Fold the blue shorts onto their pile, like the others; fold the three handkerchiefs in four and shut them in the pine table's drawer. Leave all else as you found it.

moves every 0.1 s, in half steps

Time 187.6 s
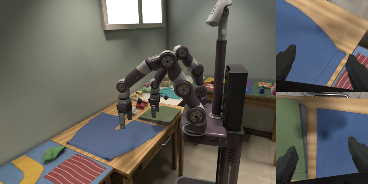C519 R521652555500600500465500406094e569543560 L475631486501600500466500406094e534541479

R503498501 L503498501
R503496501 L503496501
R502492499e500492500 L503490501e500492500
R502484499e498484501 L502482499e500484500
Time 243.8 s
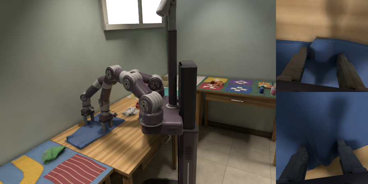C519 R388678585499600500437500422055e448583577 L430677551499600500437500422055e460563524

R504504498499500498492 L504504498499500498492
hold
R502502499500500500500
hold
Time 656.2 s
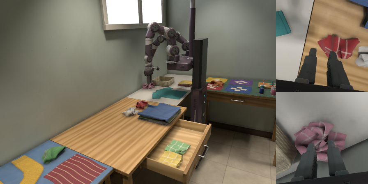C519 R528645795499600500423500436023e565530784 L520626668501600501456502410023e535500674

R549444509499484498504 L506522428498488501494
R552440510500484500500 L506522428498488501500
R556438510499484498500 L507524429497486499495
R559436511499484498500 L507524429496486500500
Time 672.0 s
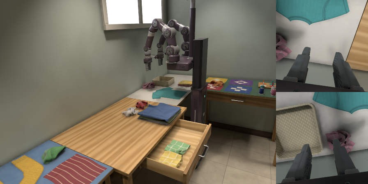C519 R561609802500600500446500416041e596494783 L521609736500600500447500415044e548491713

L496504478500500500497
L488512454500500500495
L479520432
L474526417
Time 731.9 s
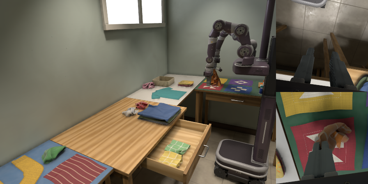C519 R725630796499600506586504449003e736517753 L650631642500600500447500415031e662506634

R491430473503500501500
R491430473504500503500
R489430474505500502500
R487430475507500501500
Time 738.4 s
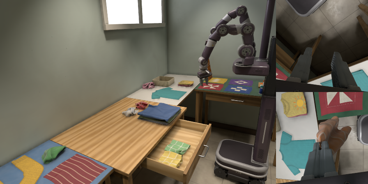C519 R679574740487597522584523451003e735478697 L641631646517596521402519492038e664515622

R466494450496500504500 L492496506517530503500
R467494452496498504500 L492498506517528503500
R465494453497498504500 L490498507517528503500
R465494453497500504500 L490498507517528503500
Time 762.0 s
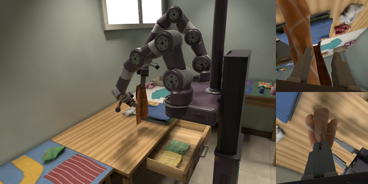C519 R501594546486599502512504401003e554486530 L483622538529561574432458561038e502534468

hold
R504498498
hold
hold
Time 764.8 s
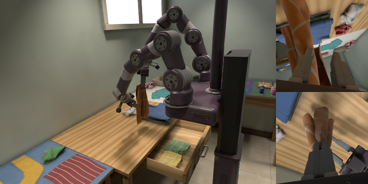C519 R501594545486599502512504401003e554486530 L484623541529561574432458561035e502535470

L511516521
L509514522500500500497
L508516521
L510516520
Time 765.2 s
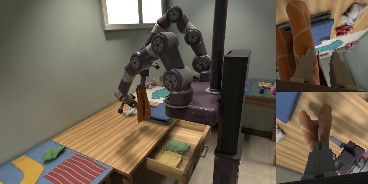C519 R501594545486599502512504401003e554486530 L485627546529561574432459561032e501539473

L513516521
L510514520
L509512518
L507512514
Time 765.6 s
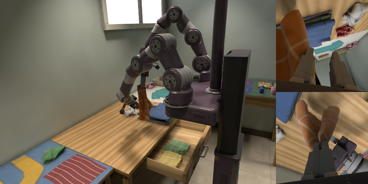C519 R501594545486599502512504401003e554486530 L487631551529561574432459561032e502542476

L505508511
L504504509
hold
hold
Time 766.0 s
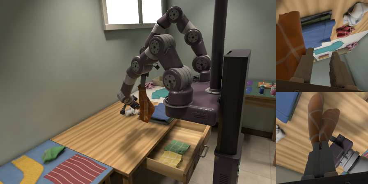C519 R501594545486599502512504401003e554486530 L488633552529561574432459561032e502544478

hold
hold
hold
L501498497
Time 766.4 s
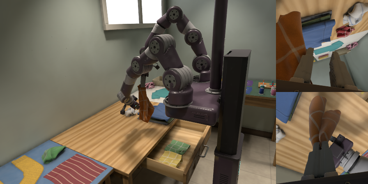C519 R501594545486599502512504401003e554486530 L488632552529561574432459561032e502544478

hold
hold
hold
hold
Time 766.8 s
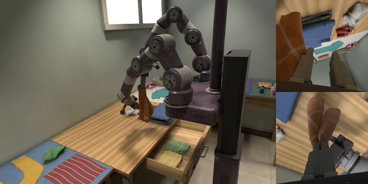C519 R501594545486599502512504401003e554486530 L488632552529561574432459561032e502544478

hold
hold
hold
hold
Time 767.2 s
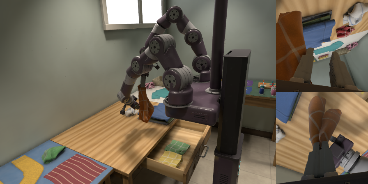C519 R501594545486599502512504401003e554486530 L488632552529561574432459561032e502544478

hold
hold
hold
hold
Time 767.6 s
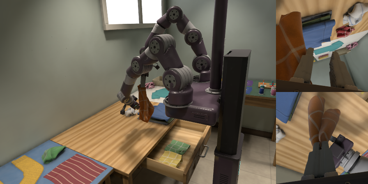C519 R501594545486599502512504401003e554486530 L488632552529561574432459561032e502544478

hold
hold
hold
hold
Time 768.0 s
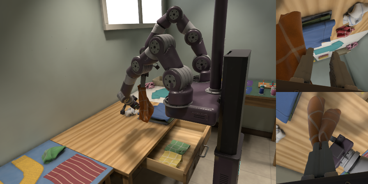C519 R501594545486599502512504401003e554486530 L488632552529561574432459561032e502544478

hold
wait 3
L501496497499500503497
L499494494499502503500
L496490493496506502500
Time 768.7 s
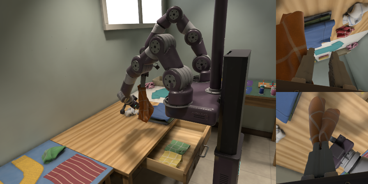C519 R501594545486599502512504401003e554486530 L488632552529562573433458561029e502543477

L494488492497508504500
L494488492497508504500
L496488491497508504500
L496486491497508504500
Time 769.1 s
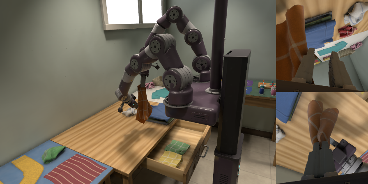C519 R501594545486599502512504401003e554486530 L486630550531564570438458566029e501541477

R502498499 L494486492497508504497
L494488492496508502500
L494488492496508502500
L496490491497506504500
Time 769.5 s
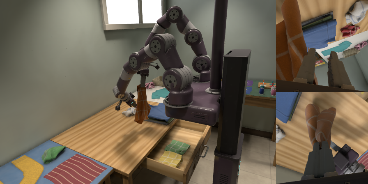C519 R501594545486599502512504401003e554486530 L484627548534566567443459571026e499539477

L496490493497506504500
L497492495
L498494496498504501500
L501496497
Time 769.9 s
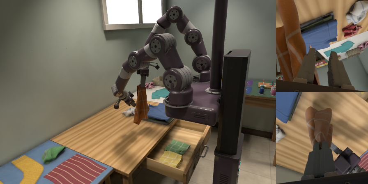C519 R501594545486599502512504401003e554486530 L483626547535568564446459573026e499538477

hold
hold
hold
hold
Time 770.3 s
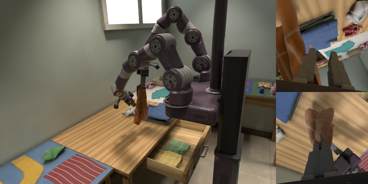C519 R501594545486599502512504401003e554486530 L483626547536568564446459574026e499537477

hold
hold
hold
hold
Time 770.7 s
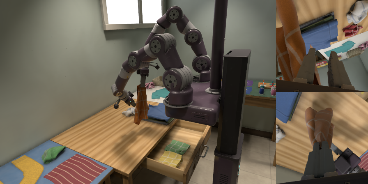C519 R501594545486599502512504401003e554486530 L483626547536568564446459574026e499537477

hold
hold
hold
hold
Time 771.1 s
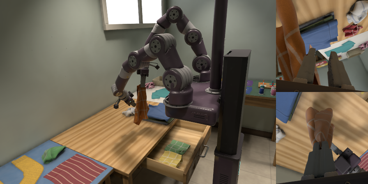C519 R501594545486599502512504401003e554486530 L483626547536568564446459574026e499537477

hold
hold
hold
hold
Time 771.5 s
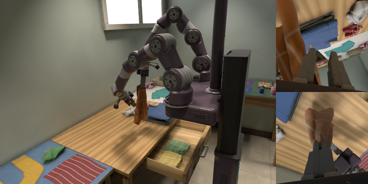C519 R501594545486599502512504401003e554486530 L483626547536568564446459574026e499537477

hold
hold
hold
hold
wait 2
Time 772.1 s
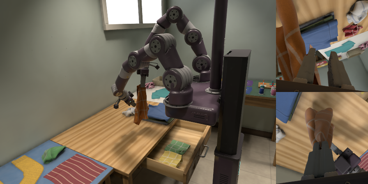C519 R501594545486599502512504401003e554486530 L483626547536568564446459574026e499537477

hold
hold
hold
hold
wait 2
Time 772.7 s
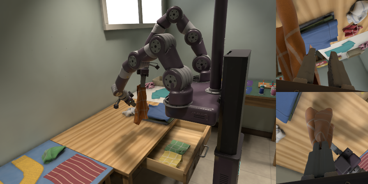C519 R501594545486599502512504401003e554486530 L483626547536568564446459574026e499537477

hold
hold
hold
hold
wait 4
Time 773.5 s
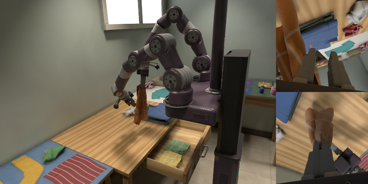C519 R501594545486599502512504401003e554486530 L483626547536568564446459574026e499537477

hold
hold
hold
hold
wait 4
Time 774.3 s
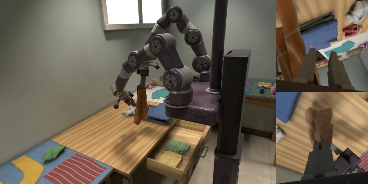C519 R501594545486599502512504401003e554486530 L483626547536568564446459574026e499537477

hold
hold
hold
hold
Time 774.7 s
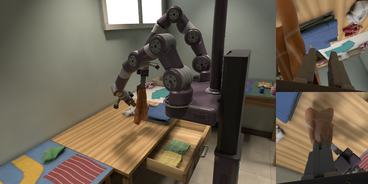C519 R501594545486599502512504401003e554486530 L483626547536568564446459574026e499537477

hold
hold
R502498499500496500500 L497496495499498498500
R500498500500492500500 L493496490498496496500
R501498502500490500500 L488494486496492493500
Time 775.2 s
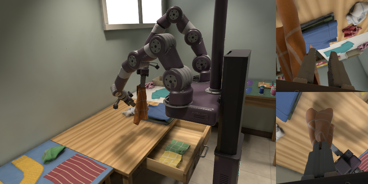C519 R501594546486599501516504401003e554486530 L482625546536568564444461573026e498537477

R499498503500488500500 L487494482493492490500
R499498503500486500500 L487492482493492490500
R500500504501486502500 L487494482493490490500
R502498504501486502500 L488494486494490487500
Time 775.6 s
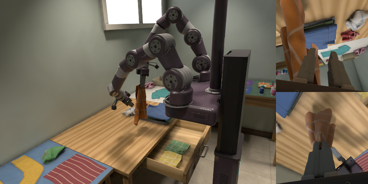C519 R500595547486599500527504404003e553486531 L479624542537568563436469570026e496536475

R501498502500486500500 L492494488494492487503
R499498503500486500500 L496496491493492490500
R499498503500486500500 L497496495493492490500
R501498502500486500500 L501498497494492492500
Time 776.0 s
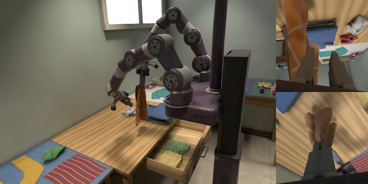C519 R500594547486599499536504407003e553487532 L477624541538568562430478568029e494535475

R501498502500484500500 L504498498496492491500
R502498504500484500500 L504498498496494491500
R502498504500484500500 L504498498495494494500
R501498502501484502500 L504498498495494494500
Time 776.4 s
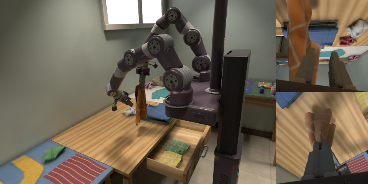C519 R500594548486599497547504412003e553487533 L478624541539569561425485565029e494535475

R501498502501486502500 L506498499496494491500
R501498502500486500500 L506498499496494491500
R499498503500484500500 L506498499495492494500
R499500503500484500500 L508498498495492494500
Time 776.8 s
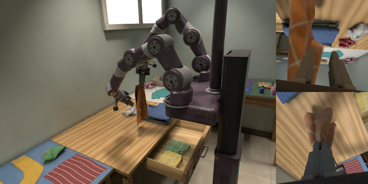C519 R499594549486599495558504419003e553487533 L479624541540569561421493560029e494535475

R501500502500484500500 L511498499496494491500
R502498499500486500500 L510498502496494493500
R500498500500488500500 L509500500497496495500
R501498502500492500500 L506498499497496495500
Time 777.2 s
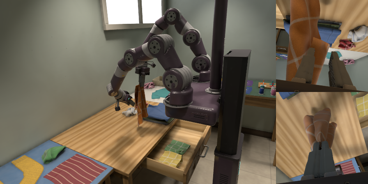C519 R499594549487599494565504424003e552488534 L480624541541568560418498558029e494534476

R503498501500494500500 L506498499
R502498499
hold
hold
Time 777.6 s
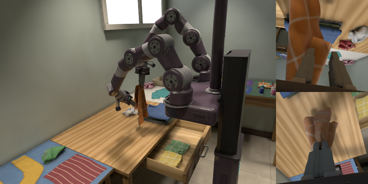C519 R499594550488599494567504426003e552488534 L481624541541568560418500557029e494534476

hold
hold
hold
hold
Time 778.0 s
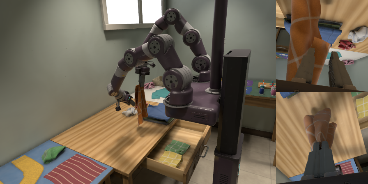C519 R499594550488599494567504426003e552488534 L481624541541568560418500557029e494534476

hold
hold
hold
hold
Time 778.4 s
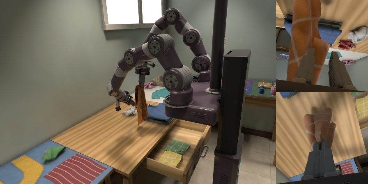C519 R499594550488599494567504426003e552488534 L481624541541568560418500557029e494534476

hold
hold
hold
hold
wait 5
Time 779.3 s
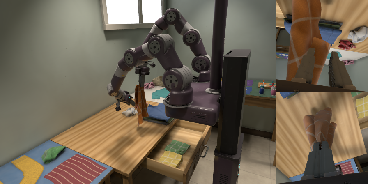C519 R499594550488599494567504426003e552488534 L481624541541568560418500557029e494534476

hold
hold
hold
hold
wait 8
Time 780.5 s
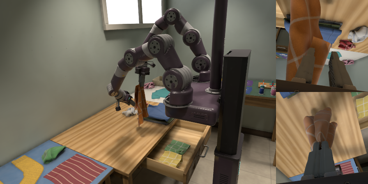C519 R499594550488599494567504426003e552488534 L481624541541568560418500557029e494534476

hold
hold
hold
hold
hold
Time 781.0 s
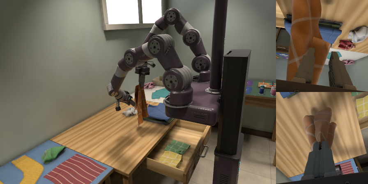C519 R499594550488599494567504426003e552488534 L481624541541568560418500557029e494534476

hold
hold
hold
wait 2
L505502497
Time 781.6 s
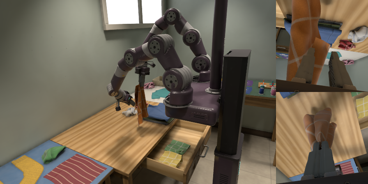C519 R499594550488599494567504426003e552488534 L481624541541568560418500557029e494534476

L509504496500500500506
L511506495
L513510494500500500503
L510512497
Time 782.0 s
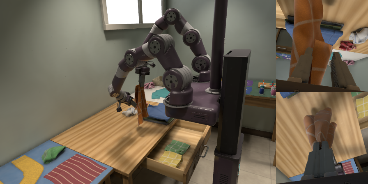C519 R499594550488599494567504426003e552488534 L483626540541568560418500557036e495535476

L507510501
L506510504
L507512505
L506512508
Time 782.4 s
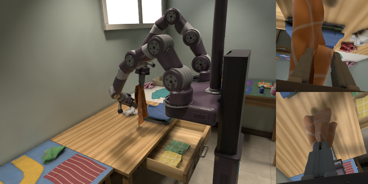C519 R499594550488599494567504426003e552488534 L484628541541568560418500557036e495537477

L507510510
L510510511
L510510511
L510510511
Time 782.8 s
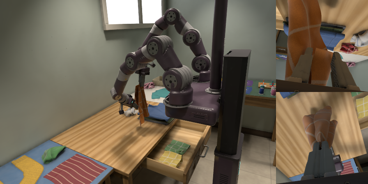C519 R499594550488599494567504426003e552488534 L485631543541568560418500557036e495539479

L510508511
L506504508
L504504504
L504502503
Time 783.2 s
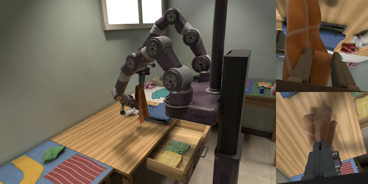C519 R499594550488599494567504426003e552488534 L487633546541568560418500557036e496541480

hold
hold
hold
hold
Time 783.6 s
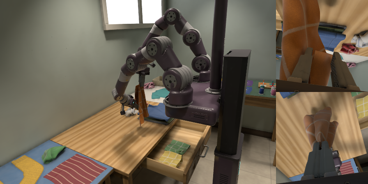C519 R499594550488599494567504426003e552488534 L487633546541568560418500557036e496541480

hold
hold
hold
hold
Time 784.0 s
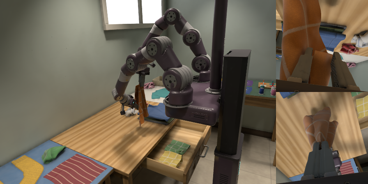C519 R499594550488599494567504426003e552488534 L487633546541568560418500557036e496541480

hold
hold
hold
hold
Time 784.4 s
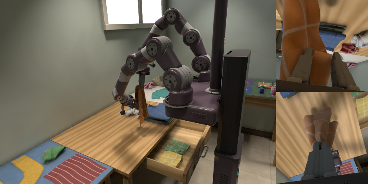C519 R499594550488599494567504426003e552488534 L487633546541568560418500557036e496541480

hold
hold
hold
hold
L503500501500500500496
